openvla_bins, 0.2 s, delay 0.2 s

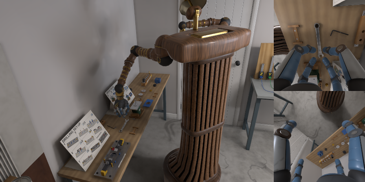R 479 -402 2132, 9 88 46, -94 -8 33, 195, tips 0 -110 179, 109 0 179, 0 109 179, -109 0 179. L -135 226 1913, 8 88 46, -92 25 -31, 39, tips 0 30 179, 29 0 178, 0 -29 179, -29 0 178. Base. Camera 1195, -8 -88 -46

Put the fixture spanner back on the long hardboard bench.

128 128 128 128 128 128 255 128 128 128 128 128 128 128 128 128 128 128 128 128 127 128 128 128 128 52 128 128 128 128 128 128 128 128 128 128 128 128 128 128 128
